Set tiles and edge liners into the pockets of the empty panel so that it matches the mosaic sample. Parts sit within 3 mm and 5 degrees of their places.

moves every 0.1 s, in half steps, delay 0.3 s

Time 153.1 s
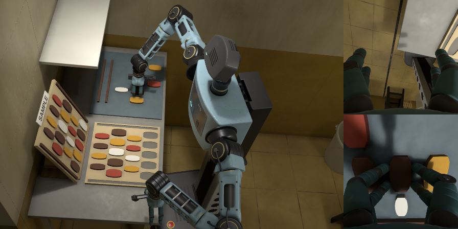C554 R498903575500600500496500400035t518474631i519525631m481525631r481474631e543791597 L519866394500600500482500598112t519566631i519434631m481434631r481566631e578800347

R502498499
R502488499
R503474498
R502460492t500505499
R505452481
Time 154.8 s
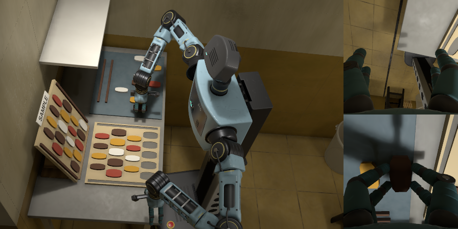C554 R503894534500600500495500400033t518475630i519524631m481524631r481475631e530800592 L519866394500600500482500598112t519566631i519434631m481434631r481566631e578800347

R520498359
R521498361
R520498362
R521498361e442556381
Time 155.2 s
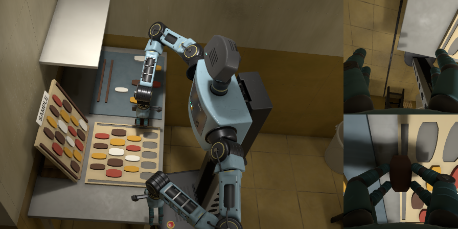C554 R506894512500600501496501400033t518475630i519524631m481524631r481475631e517812579 L519866394500600500482500598112t519566631i519434631m481434631r481566631e578800347

R520498359e450550374
R519498360e459544370
R520498362e470540369
R520498362
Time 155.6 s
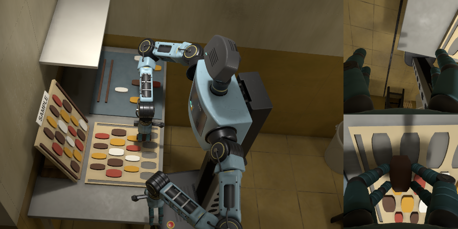C554 R509894489501600501496501400033t518475630i519524631m481524631r481475631e507822561 L519866394500600500482500598112t519566631i519434631m481434631r481566631e578799347

R521502364
R520508371
R517516392
R513520417
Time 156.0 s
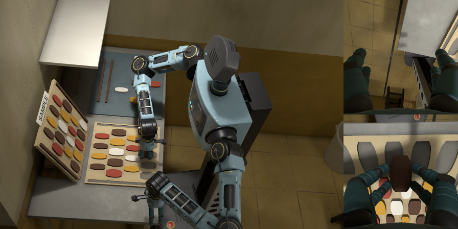C554 R512894467501600501496501400033t518475630i519524631m481524631r481475631e503828539 L519867394500600500482500598112t519566631i519434631m481434631r481566631e578800347

R508522451
R504520476
hold
hold
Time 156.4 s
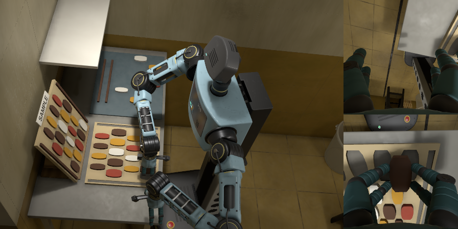C554 R515897449501600501496501400033t518475630i519524631m481524631r481475631e506831523 L520867394500600500482500598112t519566631i519434631m481434631r481566631e578800347

R501502502
hold
R501500502498500501500
hold
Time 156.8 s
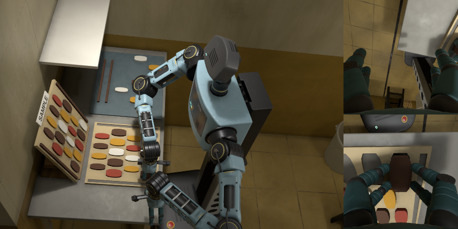C554 R515899447500600501496501400033t518475630i519524631m481524631r481475631e506832522 L519866394500600500482500598112t519566631i519434631m481434631r481566631e578800347

hold
R501508502500498500500
R502516503
R502520503
R501516502t500504499i500493498m500493498r500507498
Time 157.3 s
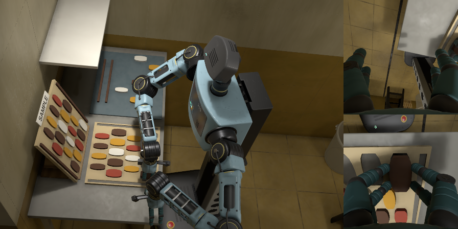C554 R515899447500600500496500400033t518475630i519524631m481524631r481475631e506832522 L519866394500600500482500598112t519566631i519434631m481434631r481566631e578800347

R501510502t500501500i500498500m500498500r500502500
Rt500499500i500501500m500501500r500499500
Rt500498500i500502500m500502500r500498500
hold
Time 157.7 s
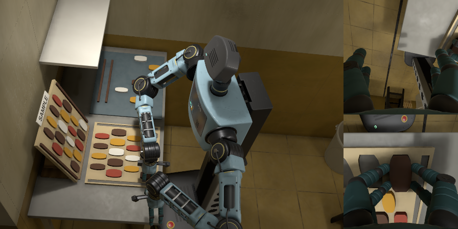C554 R515902447500600500497500400033t518475630i519525631m481525631r481475631e507833522 L519866394500600500482500598112t519566631i519434631m481434631r481566631e578800347

hold
hold
R501488502
R502476503t500498500i500502500m500502500r500498500
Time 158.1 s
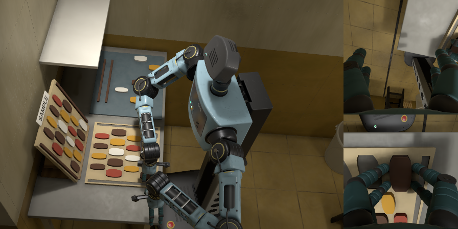C554 R515902447500600500497500400037t518473631i519526631m481527631r481473631e507833522 L519866394500600500482500598112t519566631i519434631m481434631r481566631e578800347

R500464512i500503500m500503500r500497500
R497458523t500498500
R493460551
R489468579e483478576
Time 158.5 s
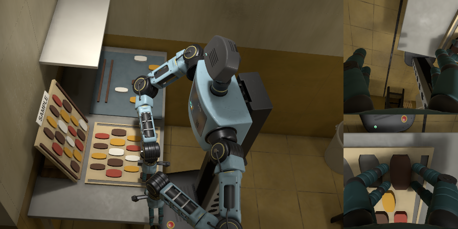C554 R515900448500600500497500400040t518472631i519528631m481528631r481472631e506832523 L519867394500600500482500598112t519566631i519434631m481434631r481566631e578800347

R485480611i500501500m500501500e487476606
R482490632e496472626
R481498647e508468638
R481500651e520460642
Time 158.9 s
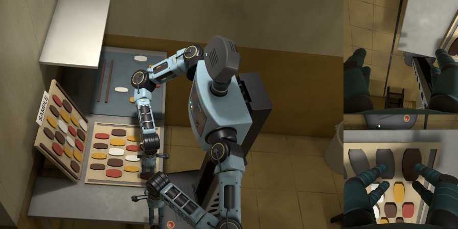C554 R513894458500600500497500400042t518471631i519529631m481529631r481471631e504829533 L519866394500600500482500598112t519566631i519434631m481434631r481566631e578799347

R480500652e531454640
R480500652e542446636
R480500652
R480500652
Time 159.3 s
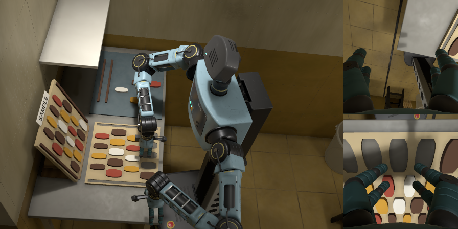C554 R510894481500600499497499400043t518471631i519530631m481530631r481470631e506823556 L519866394500600500482500598112t519566631i519434631m481434631r481566631e578799347

R480500652
R481500651
R481500651
R480500650
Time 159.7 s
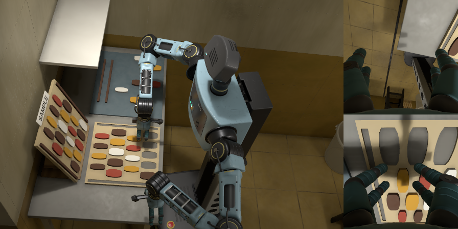C554 R506894505500600499497499400043t518471631i519530631m481530631r481470631e515813577 L519866394500600500482500598112t519566631i519434631m481434631r481566631e578799347

R479500651
R479500651
R479502648
R481508640
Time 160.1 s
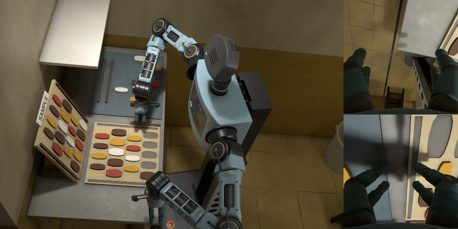C554 R502894529500600500497500400043t518471631i519530631m481530631r481470631e529802591 L519866394500600500482500598112t519566631i519434631m481434631r481566631e578799347

R484514617
R487520592
R493520558
R497518530
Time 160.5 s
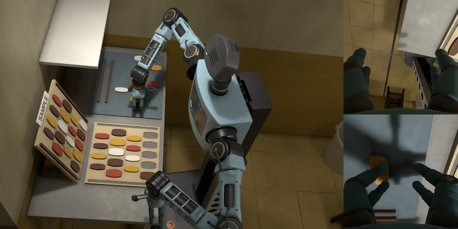C554 R498895552500600500497500400043t518471631i519530631m481530631r481470631e539793596 L519866394500600500482500598112t519566631i519434631m481434631r481566631e578799347

R500512512
hold
hold
hold
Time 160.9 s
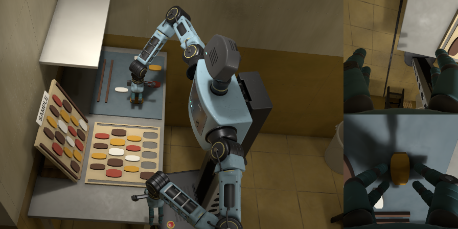C554 R497898559500600500497500400043t518471631i519530631m481530631r481470631e541792596 L519866394500600500482500598112t519566631i519434631m481434631r481566631e578799347

R503512498500502500500
R505522497
R505526497
R503522501501502502500
R502514499
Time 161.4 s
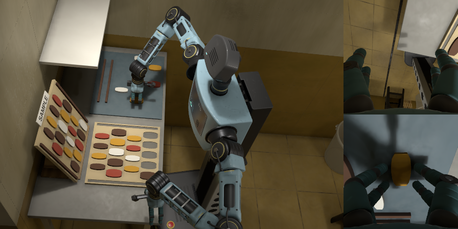C554 R497899559500600500497500400043t518471631i519530631m481530631r481470631e540793596 L519866394500600500482500598112t519566631i519434631m481434631r481566631e578799347

hold
R503502501
Rt500504500i500495500m500495500r500505500
hold
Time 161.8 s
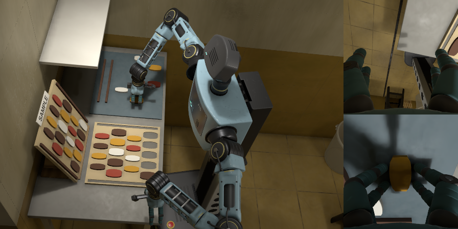C554 R497903559500600500496500400043t518471631i519530631m481530631r481470631e538795596 L519866394500600500482500598112t519566631i519434631m481434631r481566631e578799347

Rt500504500r500505500
Rt500504500i500496500m500495500r500505500
Rt500499500i500499500m500501500r500501500
Rt500502500i500495499m500495499r500505499
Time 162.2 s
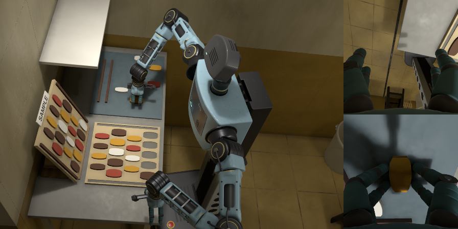C554 R498903559500600500496500400036t518474631i519526631m481526631r481474631e538795596 L519866394500600500482500598112t519566631i519434631m481434631r481566631e578799347

Rt500505499i500490498m500490498r500510497
Rt500506499r500511497
R502496499
R502486499
R502474499
R502462492
R505454478
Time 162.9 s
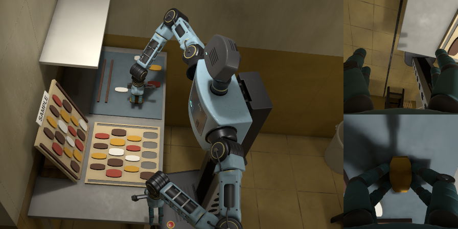C554 R498903559500600500496500400033t518475631i519524631m481525631r481475631e539794596 L519866394500600500482500598112t519566631i519434631m481434631r481566631e578799347

R509456453
R515464423
R520478394
R523490372
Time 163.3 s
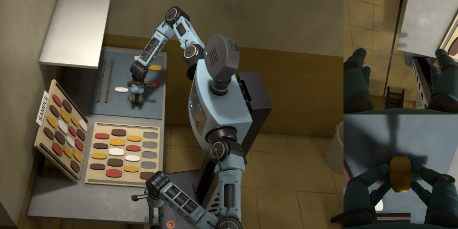C554 R498897558500600500496500400033t518475631i519524631m481525631r481475631e541792597 L519866394500600500482500598112t519566631i519434631m481434631r481566631e578799347

R526496361e428554466
R527498355e419562455
R527498355
R529498354
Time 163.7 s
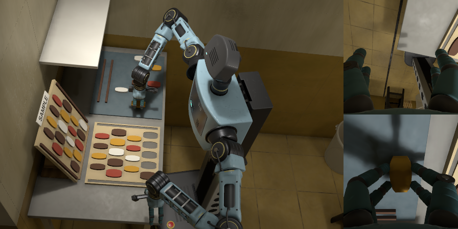C554 R501894541500600501496501400033t518475631i519524631m481525631r481475631e534798594 L519866394500600500482500598112t519566631i519434631m481434631r481566631e578799347

R528498352497498499500
R528498352
R529498354
R527498355e433566381
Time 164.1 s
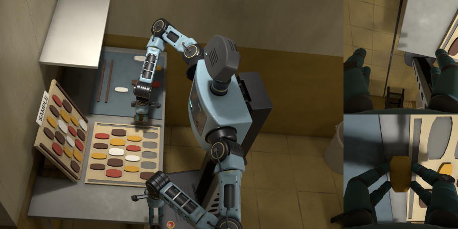C554 R505894517500600501496501400033t518475631i519524631m481525631r481475631e520809583 L519866394500600500482500598112t519566631i519434631m481434631r481566631e578800347

R529498354e442560372
R527498355e452554366
R528502357e465550365
R526508365e479544368
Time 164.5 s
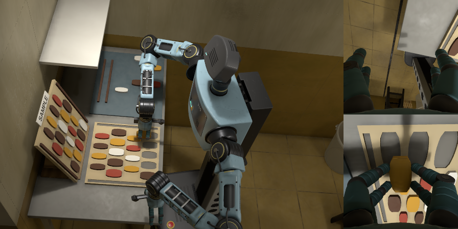C554 R509894494500600500496500400033t518475631i519524631m481525631r481475631e509821565 L519866394500600500482500598112t519566631i519434631m481434631r481566631e578800347

R522514386e490534387
R517520413
R512522446
R508520474
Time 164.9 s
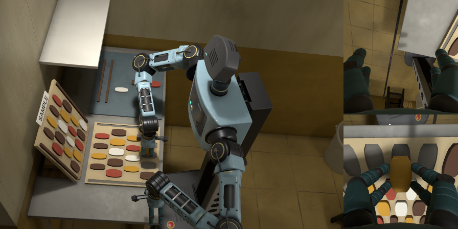C554 R514895471500600501496501400033t518475631i519524631m481525631r481475631e504828543 L519866394500600500482500598112t519566631i519434631m481434631r481566631e578800347

R505514492
hold
hold
hold
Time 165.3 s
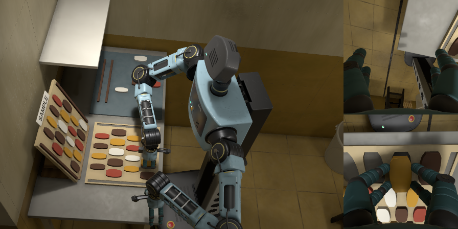C554 R516898461500600500496500400033t518475631i519524631m481525631r481475631e505831536 L519867394500600500482500598112t519566631i519434631m481434631r481566631e578799347

hold
hold
hold
R500498504
hold
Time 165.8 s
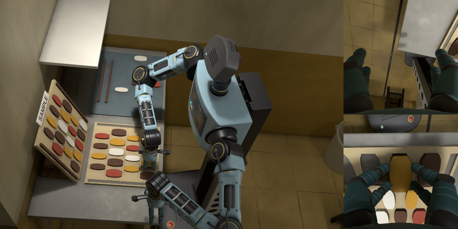C554 R516899461500600500497500400033t518475631i519524631m481525631r481475631e505831536 L519867394500600500482500598112t519566631i519434631m481434631r481566631e578799347

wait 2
R502508503500502500500
R503516505500504500500
R505520504
R504518502t500504499i500494498m500493498r500507498
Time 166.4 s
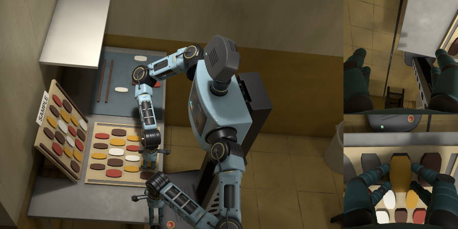C554 R515899462500600500497500400033t518475631i519524631m481525631r481475631e505831537 L519866394500600500482500598112t519566631i519434631m481434631r481566631e578799347

Rt500501500i500498500m500498500r500502500
Rt500499500i500501500m500501500r500499500
Rt500497500i500502500m500502500r500498500
Rt500498500m500502500r500498500
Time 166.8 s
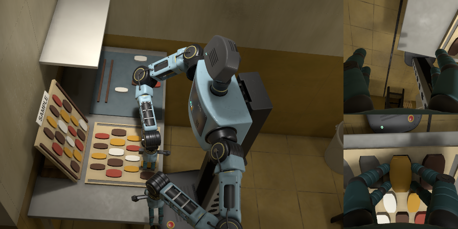C554 R516902462500600500495500400033t518475631i519524631m481525631r481475631e506832536 L519866394500600500482500598112t519566631i519434631m481434631r481566631e578799347

hold
R501498502
R501488502i500501500
R500476504t500498500i500503500m500503500r500497500
R499464510t500497500
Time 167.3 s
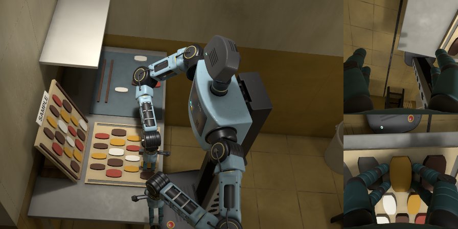C554 R516902462500600500495500400038t518473631i519527631m481527631r481473631e506832536 L519866394500600500482500598112t519566631i519434631m481434631r481566631e578799347

R495458522i500503500
R488460547
R478468576
R474480604
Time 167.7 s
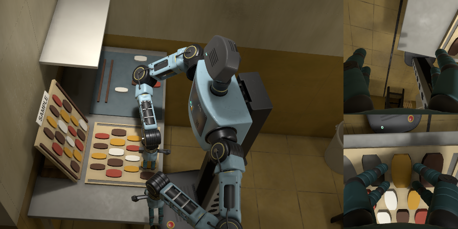C554 R516898463500600500495500400042t518470631i519529631m481530631r481471631e505831538 L519867394500600500482500598112t519566631i519434631m481434631r481566631e578799347

R471490627
R473498638
R476500643e537442623
R481500642503500501500
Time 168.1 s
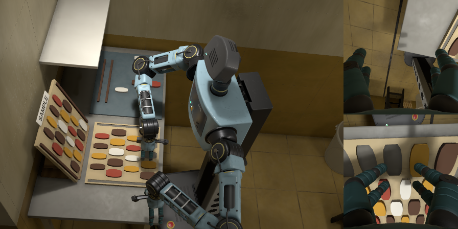C554 R511894477500600499495499400044t518470631i519530631m481530631r481470631e506826553 L519867394500600500482500598112t519566631i519434631m481434631r481566631e578799347

R483498643
R490498642
R494500641
R498500641
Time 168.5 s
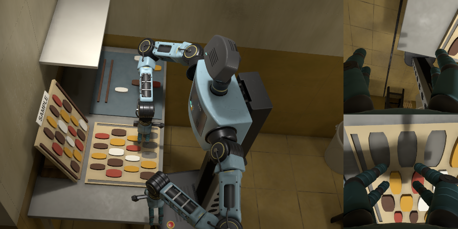C554 R507894500500600499495499400044t518470631i519530631m481530631r481470631e513816573 L519866394500600500482500598112t519566631i519434631m481434631r481566631e578799346

R503500641500498500500
R507498640
R512498640
R517498641
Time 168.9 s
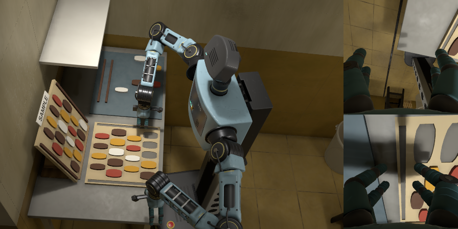C554 R506894523500600500495500400044t518470631i519530631m481530631r481470631e526805589 L519866394500600500482500598112t519566631i519434631m481434631r481566631e578799347

R522500641
R526500641
R530500639
R535498640e574436507
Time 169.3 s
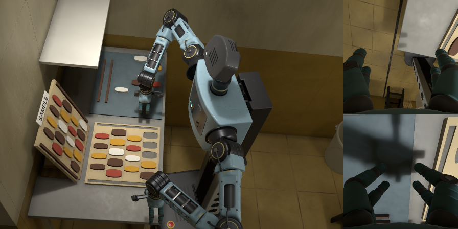C554 R508894545500600499496499400044t518470631i519530631m481530631r481470631e541792597 L519866394500600500482500598112t519566631i519434631m481434631r481566631e578800347

R540498637e571446502
R544502635
R545508629
R541514611503500501500
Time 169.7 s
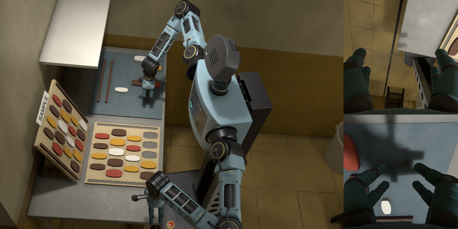C554 R513894568500600499496499400044t518470631i519530631m481530631r481470631e554781599 L519866394500600500482500598112t519566631i519434631m481434631r481566631e578800347

R535518586
R523520554
R512516528
R506512510
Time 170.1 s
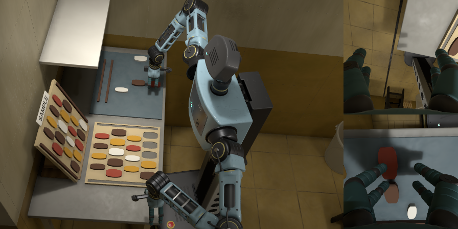C554 R519896586500600500496500400044t518470631i519530631m481530631r481470631e559776598 L519866394500600500482500598112t519566631i519434631m481434631r481566631e578800347

hold
hold
hold
hold
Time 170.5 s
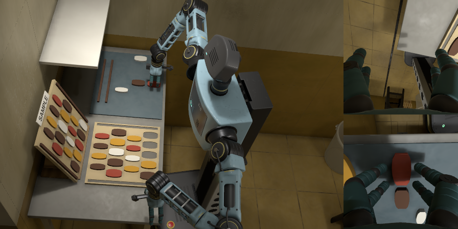C554 R521898590500600500496500400044t518470631i519530631m481530631r481470631e558777598 L519866394500600500482500598112t519566631i519434631m481434631r481566631e578800347

hold
hold
R502498496
hold
R502498496
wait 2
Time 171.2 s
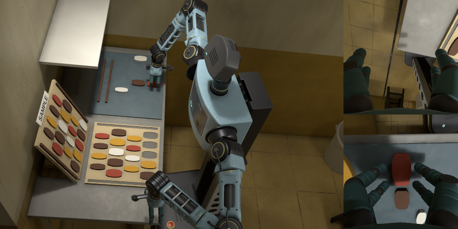C554 R521898590500600500496500400044t518470631i519530631m481530631r481470631e558777598 L519866394500600500482500598112t519566631i519434631m481434631r481566631e578800347

hold
R500512500500498500500
R500524500
R500530500
R500524500
R502514499
